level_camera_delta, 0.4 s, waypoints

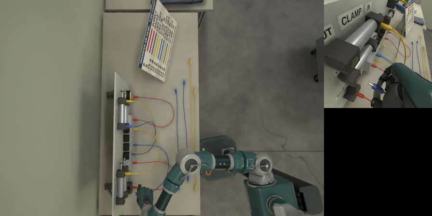R -131 1096 -380, -35 92 -19, 1 20 98, 0, tips 19 36 105, 19 56 108, 7 45 63, -10 43 56, -20 38 54. Camera 1320, 0 100 7, 100 0 0

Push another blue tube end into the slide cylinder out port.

R482500501500493492500t502519487i505480486m500500500r500500499l501501500
